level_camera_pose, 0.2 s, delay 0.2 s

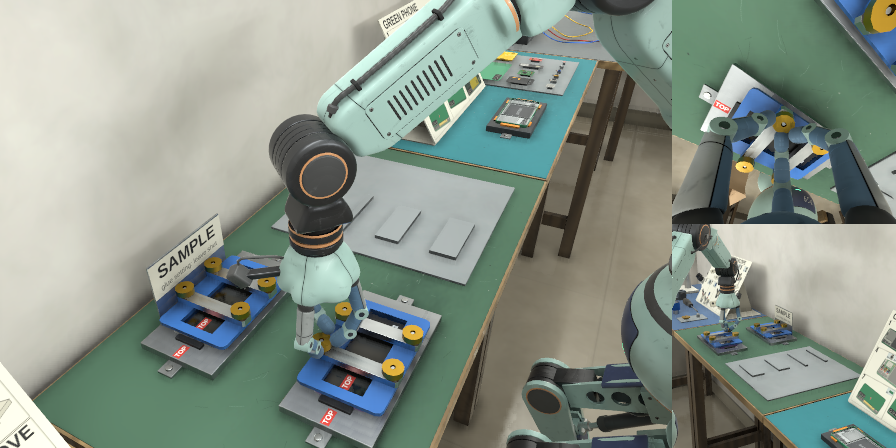R -29 501 490, 1 100 1, 36 -1 93, 19, tips 0 -19 146, -2 16 139, -16 5 145. Base. Camera 554, -1 56 83, 100 2 0
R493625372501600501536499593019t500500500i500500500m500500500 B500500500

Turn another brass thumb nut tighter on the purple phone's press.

R492624372500600501500499600028t500497500i515501505m497507501
